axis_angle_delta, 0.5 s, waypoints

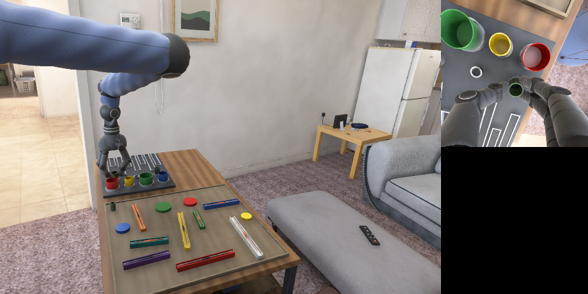R 718 -7 55, -2 -1 -100, -93 37 1, 18, tips 0 -21 176, 15 19 178, -15 20 178. Base. Camera -41 -923 616, 82 45 -35, 49 -87 5

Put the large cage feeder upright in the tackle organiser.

position: 0.0 0.0 -0.2; rotation: 0.99 -0.13 0.01 0.7; gripper: 0.3; thumb: 0.0 0.4 -0.2; index: 0.0 -0.4 -0.2; middle: 0.0 -0.3 -0.1
base: 0.0 0.0 0.0
